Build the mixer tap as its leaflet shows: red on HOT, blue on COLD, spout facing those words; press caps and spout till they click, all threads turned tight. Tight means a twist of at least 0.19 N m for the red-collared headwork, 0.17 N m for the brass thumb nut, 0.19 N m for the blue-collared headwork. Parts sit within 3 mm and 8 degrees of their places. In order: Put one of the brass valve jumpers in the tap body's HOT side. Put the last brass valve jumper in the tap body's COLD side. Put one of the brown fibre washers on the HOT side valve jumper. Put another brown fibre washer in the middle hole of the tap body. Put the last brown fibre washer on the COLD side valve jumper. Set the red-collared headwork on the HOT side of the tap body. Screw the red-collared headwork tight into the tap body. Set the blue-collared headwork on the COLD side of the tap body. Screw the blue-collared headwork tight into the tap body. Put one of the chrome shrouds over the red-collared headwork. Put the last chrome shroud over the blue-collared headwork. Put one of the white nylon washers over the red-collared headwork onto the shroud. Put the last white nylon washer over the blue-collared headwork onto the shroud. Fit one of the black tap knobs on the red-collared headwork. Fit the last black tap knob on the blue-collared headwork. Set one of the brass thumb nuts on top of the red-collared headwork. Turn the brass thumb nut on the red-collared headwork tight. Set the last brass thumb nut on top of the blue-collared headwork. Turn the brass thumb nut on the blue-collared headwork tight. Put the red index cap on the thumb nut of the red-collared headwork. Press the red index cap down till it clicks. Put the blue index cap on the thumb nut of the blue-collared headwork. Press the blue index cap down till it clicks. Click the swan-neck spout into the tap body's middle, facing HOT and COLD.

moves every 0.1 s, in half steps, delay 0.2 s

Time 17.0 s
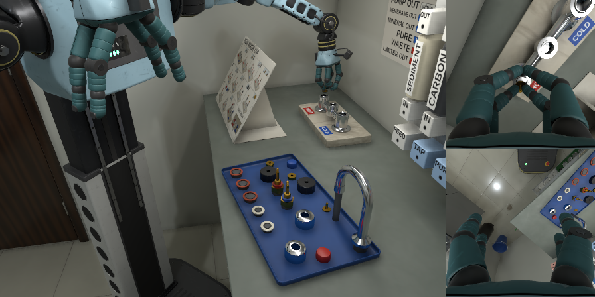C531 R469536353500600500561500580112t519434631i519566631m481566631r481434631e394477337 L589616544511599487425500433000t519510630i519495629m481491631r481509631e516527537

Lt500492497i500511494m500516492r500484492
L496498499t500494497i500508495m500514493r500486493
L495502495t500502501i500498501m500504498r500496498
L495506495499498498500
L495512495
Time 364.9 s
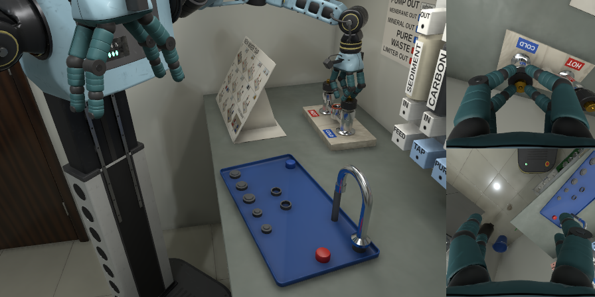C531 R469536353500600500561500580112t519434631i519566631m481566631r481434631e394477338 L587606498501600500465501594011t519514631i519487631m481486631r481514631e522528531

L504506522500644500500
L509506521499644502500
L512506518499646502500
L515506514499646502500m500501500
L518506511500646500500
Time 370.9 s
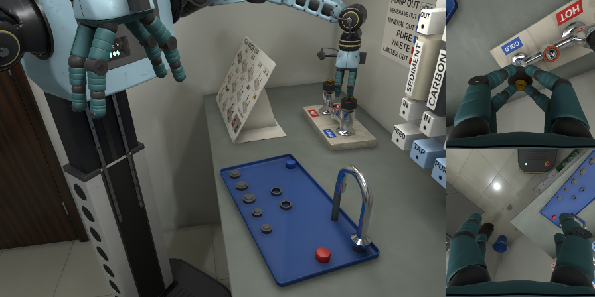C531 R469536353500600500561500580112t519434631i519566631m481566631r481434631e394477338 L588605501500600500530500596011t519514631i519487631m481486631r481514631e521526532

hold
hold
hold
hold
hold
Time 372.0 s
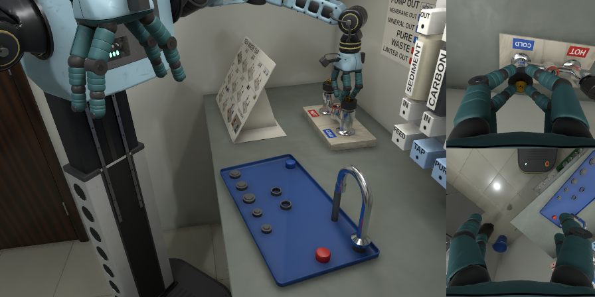C531 R469536353500600500561500580112t519434631i519566631m481566631r481434631e394477338 L587606499501600500483500599011t519514631i519487631m481486631r481514631e522527531

L506506522499640502500
L509506519499642502500
L512506516500642500500r500500501
L515506513500642500500
L518506509500644500500
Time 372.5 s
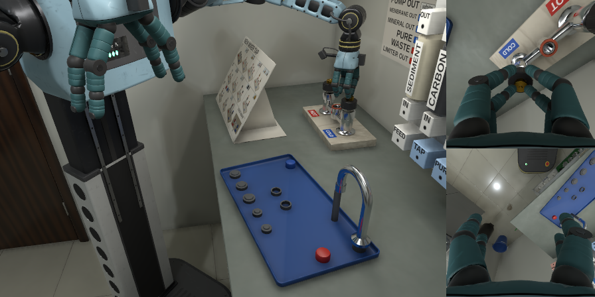C531 R469536353500600500561500580112t519434631i519566631m481566631r481434631e394477338 L588606503500600499566501575011t519514631i519487631m481486631r481514631e522527532

L519506505502644501500
L520506501502644501500
L520506495502644501500
L519510491500644500500r500501501
L516514488500642500500
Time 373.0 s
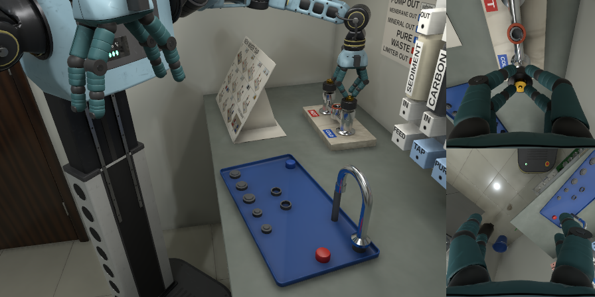C531 R469536353500600500561500580112t519434631i519566631m481566631r481434631e394477338 L593606505500600499599500490011t519514631i519487631m481486631r481513631e523531530

L513516485500642500500e512522480
L511518482501636498500r500502501
L506518485502602499500m500501500
Lr500502502
Lr500503502
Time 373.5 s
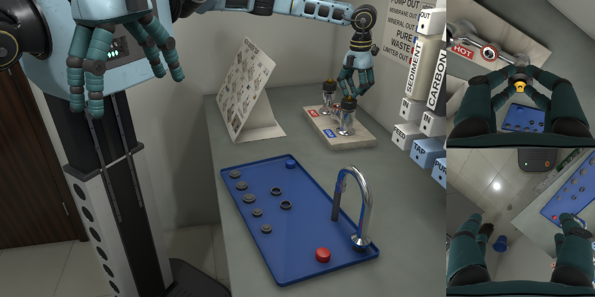C531 R469536352500600500561500580112t519434631i519566631m481566631r481434631e394477338 L596606502499600499551500414011t519514631i519487631m481485631r481513630e525536526

L498518499m500502500
hold
L498518501500502500500
Lr500504502
hold
Lr500504503
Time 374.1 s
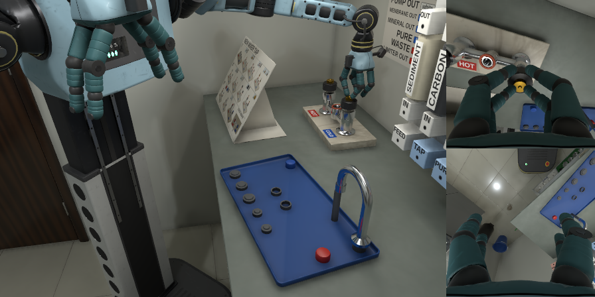C531 R469537352500600500561500580112t519434631i519566631m481566631r481434631e394477338 L596606501499600500535500406011t519514631i519487631m481485631r481513630e526536525

Lt500496500i500504500m500505501r500498502
Lm500504500r500497501
Lt500496500
Lt500497499i500505498m500506498r500494498
Lt500490495i500517492m500519492r500482492
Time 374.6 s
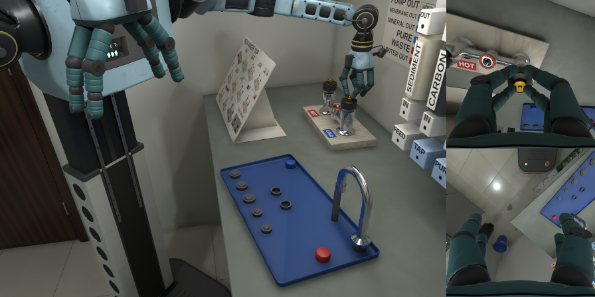C531 R469536352500600500561500580112t519434631i519566631m481566631r481434631e394477338 L596606501499600499535500406005t519511631i519489631m481486631r481512631e526536525

Lt500483490i500527483m500531483r500471483
Lt500482489i500528481m500534480r500468480
Lt500488493i500519488m500527486r500474486
Lt500495498i500509495m500518493r500483493
Lt500502501i500499500m500508498r500493498
Lt500504501i500496501m500505499r500496499
hold
Lt500497499i500505497m500512496r500489496
Lt500484492i500523486m500529485r500472485
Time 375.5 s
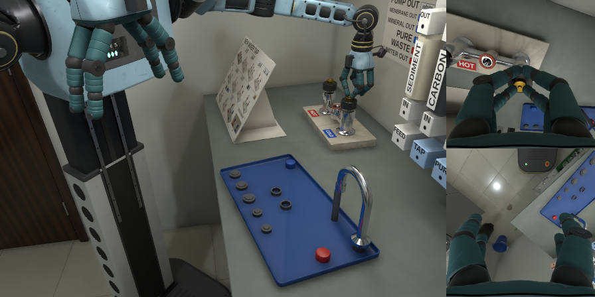C531 R469536352500600500561500580112t519434631i519566631m481566631r481434631e394477338 L596606501499600500535500406000t519509629i519494629m481487630r481511630e526537525

Lt500473482i500537469m500543467r500458467
Lt500473480i500536465m500546461r500455461
Lt500479485i500530474m500541469r500460469
Lt500485490i500523482m500535478r500466478
Lt500491494i500515489m500528485r500473485
Lt500497498i500506496m500519492r500481492
Lt500503501i500497501m500510497r500491497
Lt500506503i500492503m500505499r500495499
Lt500506502
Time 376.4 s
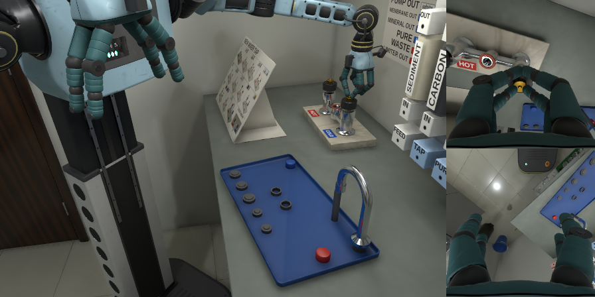C531 R469536352500600500561500580112t519434631i519566631m481566631r481434631e394477338 L596606501499600500535500406000t519508627i519497626m481487630r481511630e526537525

Lt500497499i500505498m500515495r500486495
Lt500480488i500528481m500534479r500467479
Lt500468477i500541461m500547459r500454459
Lt500473480i500535465m500547458r500454458
Lt500480486i500528475m500543467r500458467
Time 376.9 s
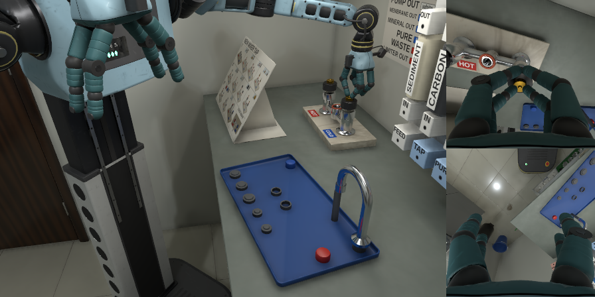C531 R469536352500600500561500580112t519434631i519566631m481566631r481434631e394477338 L596606501499600500535500406000t519508627i519497626m481487630r481511630e526537525

Lt500485491i500522483m500537476r500464476
Lt500491495i500514490m500530483r500471483
Lt500497498i500506496m500522490r500479490
Lt500503502i500497501m500513496r500488496
Lt500508503i500490504m500505499r500495499
hold
Lt500497499i500503499m500515495r500486495
Lt500479489i500528481m500534479r500466479
Lt500467477i500541461m500547458r500454458
Lt500473479i500536463m500548454r500453454
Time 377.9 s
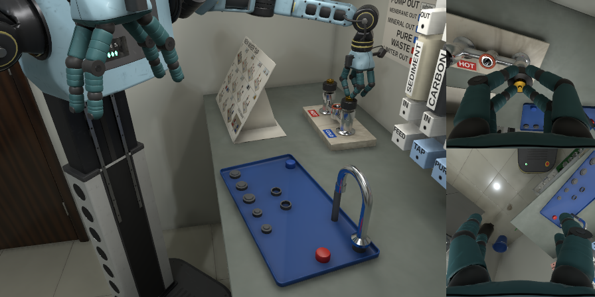C531 R469536352500600500561500580112t519434631i519566631m481566631r481434631e394477338 L596606501499600500535500406007t519514629i519490628m481487630r481511630e526537525

Lt500478484i500529472m500545462r500456462
Lt500483489i500523481m500540471r500461471
Lt500489493i500516488m500534479r500467479
Lt500495497i500508494m500526487r500475487
Lt500501501i500500499m500517493r500483493
Lt500507503i500491504m500508498r500493498
Lt500508504i500489505m500505499r500495499
Lt500499500i500501500m500515495r500486495
Lt500480489i500526483m500534479r500466479
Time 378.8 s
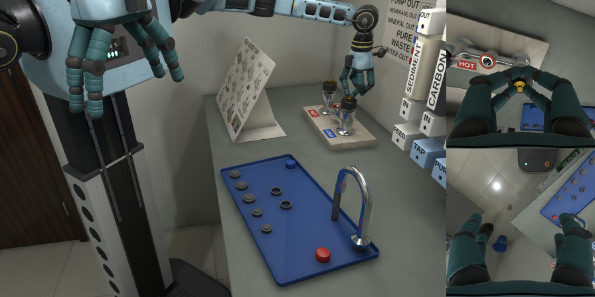C531 R469536352500600500561500580112t519434631i519566631m481566631r481434631e394477338 L596606501499600500535500406002t519512628i519493626m481487630r481511630e526537525

Lt500467477i500541462m500547458r500454458
Lt500473479m500548454r500453454
Lt500478485i500529474m500545463r500456463
L498518499502506499500t500484489i500522482m500540471r500461471
L499518496502530499500t500489493i500515489m500534479r500467479
L500518492501558498500t500495497i500507495m500526486r500475486
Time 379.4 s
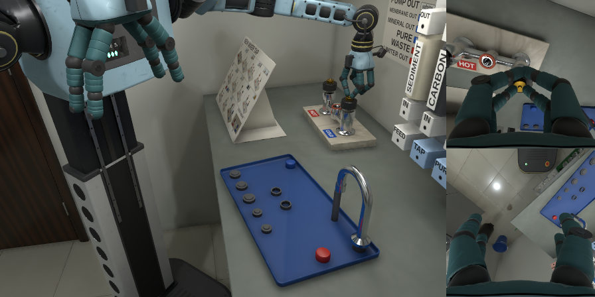C531 R469536352500600500561500580112t519434631i519566631m481566631r481434631e394477338 L596606501499600500535500406000t519507626i519499623m481487630r481511630e526537525

L499518487500580500500t500501501i500499501m500518493r500483493
L497518487500592500500t500506504i500490505m500508498r500493498
L496518484500596500500t500508504i500489505m500505499r500495499
L495518486501594498500t500498500i500501500m500515494r500486495
L494518490501570498500t500480489i500526483m500534479r500467479
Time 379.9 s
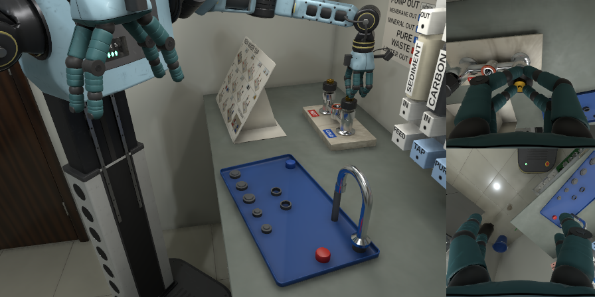C531 R469536352500600500561500580112t519434631i519566631m481566631r481434631e394477338 L597606499499600501494500400002t519512629i519493626m481487630r481511630e527537524

L497518495499542498500t500467477i500541463m500547458r500454459
Lt500473479i500535465m500549454r500453455
L500518500498508499500t500478484i500528474m500546462r500456463
Lt500483489i500522482m500541471r500461471
Lt500489493i500515489m500534479r500468479
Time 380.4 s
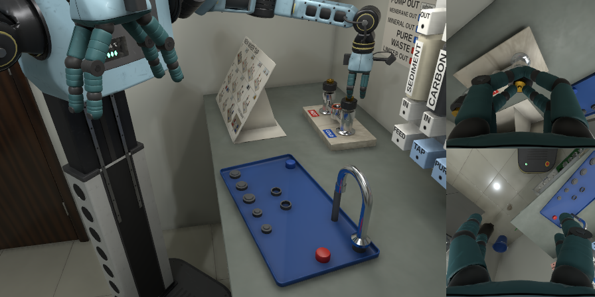C531 R468536352500600500561500580112t519434631i519566631m481566631r481434631e394477338 L596606498500600501459501409000t519507626i519499623m481487630r481510630e527537524

Lt500495497i500507495m500527486r500475487
L498518499498510499500t500501500i500498500m500518492r500484493
L497518497498534499500t500506503i500490505m500508498r500493498
L495518495498552499500t500507504i500489506m500506499r500496500
L495518495498548499500t500503502i500494504m500508498r500493498
Lt500484492i500520488m500530484r500472484
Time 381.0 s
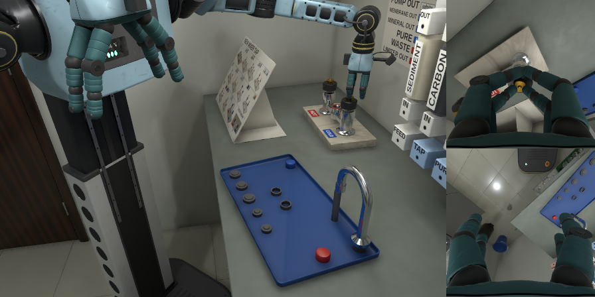C531 R468536352500600500561500580112t519434631i519566631m481566631r481434631e394477338 L596606498500600501455501411000t519510627i519496624m481487630r481510630e527537524

Lt500470480i500539468m500545465r500457465
Lt500469477i500540461m500549454r500453455
Lt500476483i500532471m500547459r500455460
Lt500481488i500525479m500542468r500460469
Lt500487492i500519486m500536476r500466477
